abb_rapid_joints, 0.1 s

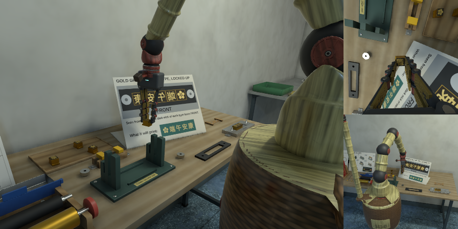R joints 22 24 32 87 2 36 65, 580 -213 932, 1 1 -100, 100 3 1, 23. Torso joints 292. Base. Camera 95 528 1229, 44 -85 -30, -88 -48 6
MoveAbsJ [21.7,24.4,31.6,87.1,1.7,36.3,65.1], vmax, fine, tool0;
g_MoveTo 23.0;
Set_torso [292.1];
Set_base [0.0,0.0,0.0];

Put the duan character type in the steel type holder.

MoveAbsJ [28.2,23.5,32.3,88.3,0.6,35.4,61.0], vmax, fine, tool0;
g_MoveTo 13.4;
Set_base [0.1,-0.1,0.0];
